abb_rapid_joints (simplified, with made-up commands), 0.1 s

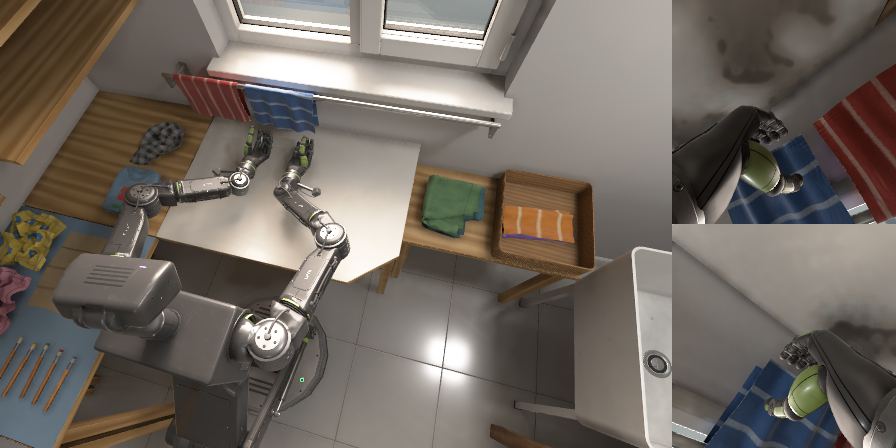R joints 75 14 -103 68 -14 -57 -69, 729 -70 908, 86 1 51, 51 1 -86, 60, tips 15 9 124, 21 84 125, 4 85 125, -12 84 122, -28 87 109. L joints 77 23 -103 76 -13 -56 -71, 725 122 918, 87 0 49, -49 0 87, 61, tips 15 -9 125, 21 -84 126, 4 -85 125, -12 -85 122, -28 -87 109. Torso joints 332. Base. Camera 56 -425 1887, 36 16 -92, 26 -96 -7
T_ROB_R: MoveAbsJ [75.2,14.0,-102.9,68.2,-13.8,-56.6,-69.3], v10, fine, tool0;
T_ROB_R: g_MoveTo 60.4;
T_ROB_R: Set_thumb [15.1,9.0,124.2];
T_ROB_R: Set_index [21.3,84.1,125.4];
T_ROB_R: Set_middle [3.7,84.7,125.2];
T_ROB_R: Set_ring [-12.5,84.2,122.0];
T_ROB_R: Set_little [-27.6,86.8,108.8];
T_ROB_L: MoveAbsJ [77.2,22.6,-103.2,75.9,-12.8,-55.6,-70.7], v10, fine, tool0;
T_ROB_L: g_MoveTo 60.6;
T_ROB_L: Set_thumb [15.1,-9.0,124.5];
T_ROB_L: Set_index [20.9,-84.5,125.6];
T_ROB_L: Set_middle [3.8,-84.8,125.1];
T_ROB_L: Set_ring [-12.5,-84.6,121.7];
T_ROB_L: Set_little [-27.9,-87.2,109.5];
Set_torso [332.2];
Set_base [0.0,0.0,0.0];

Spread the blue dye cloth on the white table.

T_ROB_R: MoveAbsJ [75.3,11.8,-102.5,62.1,-13.6,-52.4,-69.1], v300, fine, tool0;
T_ROB_R: g_MoveTo 59.9;
T_ROB_R: Set_thumb [15.2,9.4,124.0];
T_ROB_R: Set_index [21.2,84.2,125.4];
T_ROB_R: Set_ring [-12.4,84.4,122.0];
T_ROB_L: MoveAbsJ [77.2,20.6,-102.7,70.3,-12.4,-51.8,-70.5], v300, fine, tool0;
T_ROB_L: g_MoveTo 60.4;
T_ROB_L: Set_thumb [15.2,-9.1,124.5];
T_ROB_L: Set_index [20.8,-84.7,125.6];
T_ROB_L: Set_ring [-12.4,-85.2,121.6];
T_ROB_L: Set_little [-28.0,-87.2,109.5];
Set_base [0.0,0.1,0.0];
